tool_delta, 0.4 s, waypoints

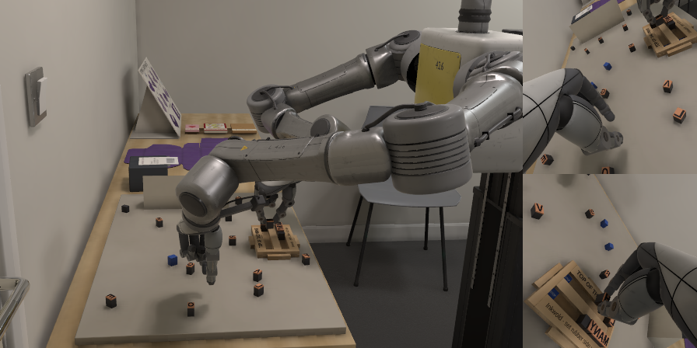R 35 497 1228, -9 95 30, -97 -1 -25, 3, tips 16 38 135, 17 66 136, 7 48 74, -11 44 65. L -84 505 978, 9 100 4, 37 0 -93, 10, tips 15 -32 135, 16 -68 136, 7 -47 80, -10 -44 71. Base. Camera 577, 1 31 95, 100 -3 0

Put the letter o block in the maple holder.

R514476503507499515497t501506498i501494498m500500501r500500500 L455539504498490531499t500500500i500500500m500500500r500500500 B500500500
